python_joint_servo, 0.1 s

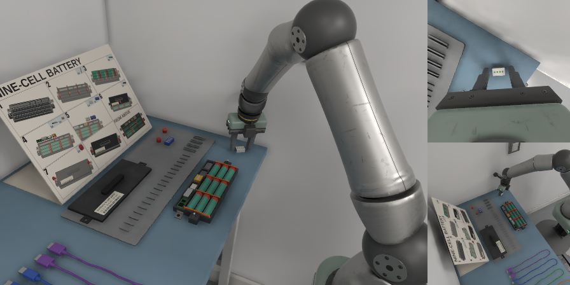R joints 22 33 -29 106 24 35 -7, 425 -388 820, 12 -17 -98, -83 -55 0, 44. Torso joints 412. Camera 229 459 1379, 27 -80 -54, -93 -37 8
arm.servo_j([0.381, 0.584, -0.507, 1.844, 0.420, 0.605, -0.129])
arm.gripper.move(0.044)
torso.move(0.412)

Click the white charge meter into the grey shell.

arm.gripper.move(0.018)
